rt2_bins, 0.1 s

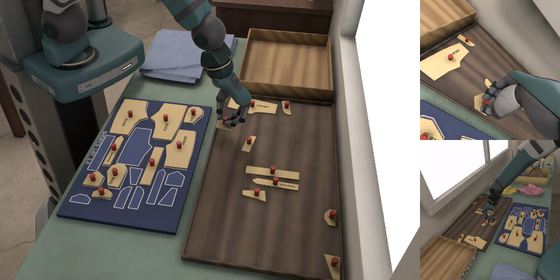R 504 139 71, -26 -17 -95, 87 38 -31, 8, tips 15 35 124, 24 57 126, 6 58 125. Base. Camera 1023 -493 738, -50 55 -67, 74 67 0

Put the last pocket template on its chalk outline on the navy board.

0 130 106 128 124 126 130 242 128 128 128 128 128 128 128 128 128 128 128 128
